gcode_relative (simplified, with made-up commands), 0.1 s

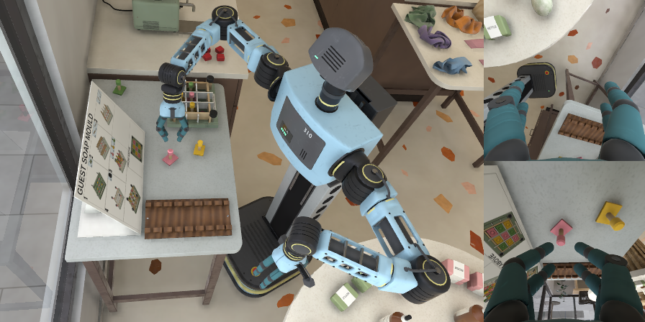R 393 -289 975, 15 36 -92, -91 41 1, 29, tips 19 -23 131, 19 23 131, -19 22 131, -19 -22 131. L 345 296 1050, 0 0 -100, 100 -5 0, 112, tips 19 66 131, 19 -66 131, -19 -66 131, -19 66 131. Base. Camera 746 455 2031, -40 -42 -81, -85 51 16

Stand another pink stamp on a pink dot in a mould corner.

T1 G91 G1 X0.9 Y0.8 Z-3.1 A0.0 B0.0 C0.0 S29.1
